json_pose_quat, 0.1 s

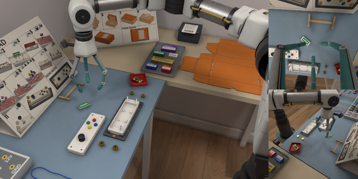R 667 -74 876, 0 4 -100, -35 -94 -3, 65, tips 0 -39 199, 33 19 199, -33 19 199. Base. Camera 197 564 1470, 31 -72 -62, -92 -40 1
{"arm": {"position": [0.667, -0.074, 0.876], "rotation": [0.019, -0.984, 0.178, 0.005], "gripper": 0.065, "thumb": [0.000, -0.039, 0.199], "index": [0.033, 0.019, 0.199], "middle": [-0.033, 0.019, 0.199]}, "base": [0.000, 0.000, 0.000]}

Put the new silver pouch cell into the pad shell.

{"arm": {"position": [0.687, -0.043, 0.868], "rotation": [0.005, -0.999, 0.032, 0.000], "thumb": [0.000, -0.038, 0.199], "middle": [-0.034, 0.019, 0.199]}}
